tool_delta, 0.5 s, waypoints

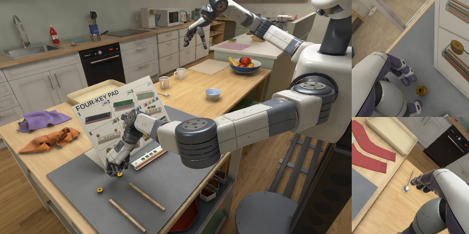R 93 232 1065, 0 100 0, -83 0 56, 96, tips 15 -12 123, 21 106 124, 4 106 125, -13 107 122, -28 104 102. L -236 585 556, 0 100 0, 80 0 60, 32, tips 15 -24 124, 23 -70 125, 6 -71 125, -10 -40 67, -21 -39 60. Base. Camera 633, -1 53 85, 100 3 0

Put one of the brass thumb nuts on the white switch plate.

R500500500 L504498524500500500501t500500500i500499500m500500500l501500500
